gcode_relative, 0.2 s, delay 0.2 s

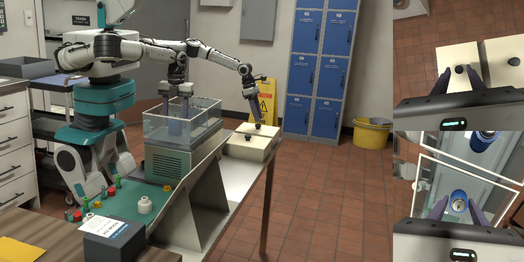R 431 -105 220, -1 0 -100, 98 18 -1, 63. L 635 481 118, 34 -1 -94, -2 -100 0, 50. Base. Camera 1041 -1440 687, -34 88 -32, 93 37 3

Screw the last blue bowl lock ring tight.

T1 G91 G1 X0.0 Y0.2 Z0.5 A-0.2 B0.0 C23.8 S62.5
